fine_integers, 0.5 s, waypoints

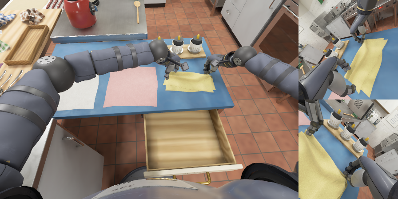R 598 -356 882, 2 0 -100, 99 17 2, 0, tips 17 50 121, 24 55 125, 7 49 123, -10 43 56, -22 42 51. L 577 -152 919, 2 -1 -100, -74 68 -2, 48, tips 15 -15 125, 24 -78 126, 6 -79 126, -10 -40 66, -21 -39 59. Base. Head -5 58. Camera 119 -6 1429, 53 -5 -85, -9 -100 0
59829,-35575,88211,20178,23937,211,0,1719,5010,12078,2446,5507,12515,661,4917,12269,-1012,4263,5588,-2189,4205,5117,57651,-15179,91926,-12563,28663,-276,4820,1478,-1520,12456,2351,-7808,12583,641,-7870,12569,-968,-4020,6608,-2087,-3938,5915,0,0,0,-876,10110

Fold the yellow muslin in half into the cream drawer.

59794,-35601,88270,20169,23888,254,0,1859,6537,11253,2070,4165,11941,525,4270,11908,-1025,4287,5560,-2130,4164,5144,56274,-14857,91926,-7875,30372,-247,4818,1473,-1493,12449,2378,-7814,12579,639,-7921,12571,-970,-4020,6608,-2063,-3940,5929,21,0,-1,-870,10104
